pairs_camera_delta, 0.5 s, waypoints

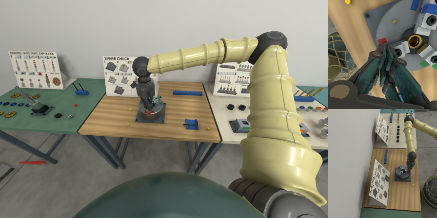R -91 -17 633, 0 70 71, 63 -55 55, 3. Base. Head -15 45. Camera 1425, 0 -71 -71

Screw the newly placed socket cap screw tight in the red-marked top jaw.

position x=-1 y=+0 z=+0 rotation rx=+0.0 ry=-27.7 rz=-27.7 grip=+11 | base forward=+0 left=+0 turn_left=+0.0 | head pan=+0.1 tilt=+0.0
